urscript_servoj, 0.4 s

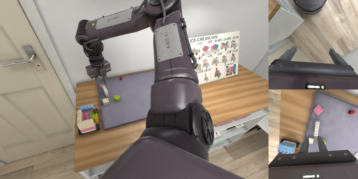R joints -36 127 19 90 -67 30 -43, 482 -455 106, -1 1 -100, -39 -92 0, 28. L joints 121 21 -115 93 -76 28 159, 504 89 140, 0 0 -100, 0 100 0, 110. Torso joints 630. Base. Head -63 43. Camera 93 -76 546, 33 -65 -69, -89 -45 0
servoj([-0.6313, 2.2167, 0.3395, 1.5646, -1.1713, 0.5153, -0.7586]) # right
rq_move(189) # right
servoj([2.1072, 0.3734, -2.0051, 1.6231, -1.3224, 0.4813, 2.7719]) # left
rq_move(0) # left
set_torso([0.630])
set_base([0.000, 0.000, 0.0000])
set_head([-1.0985, 0.7521])

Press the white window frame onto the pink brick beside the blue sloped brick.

servoj([-0.7268, 2.1992, 0.3539, 1.4930, -1.1276, 0.4859, -0.6099]) # right
servoj([2.1079, 0.3753, -2.0049, 1.6252, -1.3224, 0.4811, 2.7722]) # left
set_base([0.000, 0.000, -0.0001])
